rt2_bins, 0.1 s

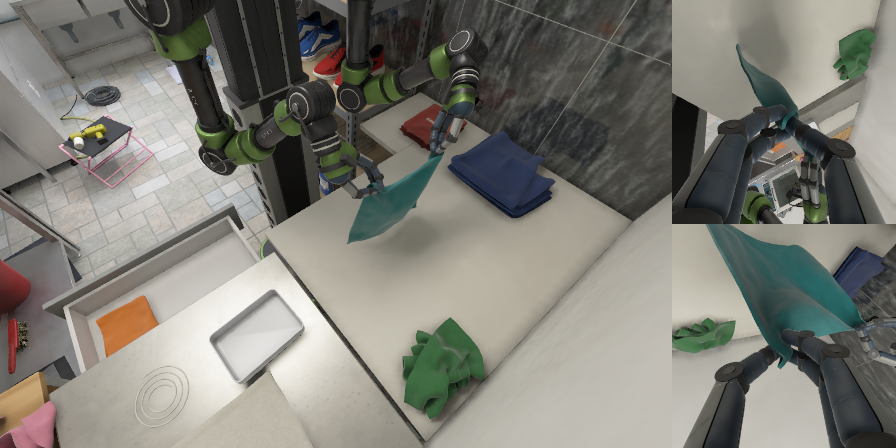R 417 -21 1159, 43 57 -70, -45 81 38, 0, tips 0 -5 145, 12 6 147, -12 5 147. L 421 189 1161, 15 -50 -85, 81 -43 40, 0, tips 0 7 145, 12 -6 147, -12 3 144. Base. Camera 757 -376 1710, -46 33 -82, 61 80 -2

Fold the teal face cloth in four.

0 130 128 119 124 128 132 255 128 128 128 128 128 128 128 128 128 130 128 119 130 130 130 255 128 128 128 128 128 128 128 128 128 128 128 128
